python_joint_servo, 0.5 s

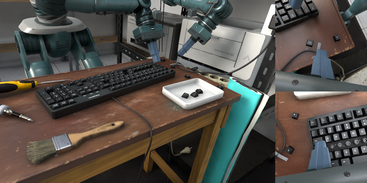R joints 67 -12 -91 76 -144 88 90, 458 156 48, 53 0 -85, 0 -100 0, 0. L joints 59 46 -61 67 -80 101 -113, 469 290 56, -36 -43 -83, -76 65 0, 0. Torso joints 293. Base. Camera 921 -360 289, -64 60 -49, 65 75 7
right.servo_j([1.175, -0.214, -1.595, 1.330, -2.518, 1.536, 1.575])
right.gripper.move(0.000)
left.servo_j([1.034, 0.807, -1.057, 1.162, -1.401, 1.765, -1.964])
left.gripper.move(0.000)
torso.move(0.293)
base.move(0.000, 0.000, 0.000)

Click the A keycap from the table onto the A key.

right.servo_j([1.224, 0.190, -1.574, 1.806, -2.453, 1.490, 1.415])
left.servo_j([1.033, 0.807, -1.058, 1.161, -1.402, 1.763, -1.965])
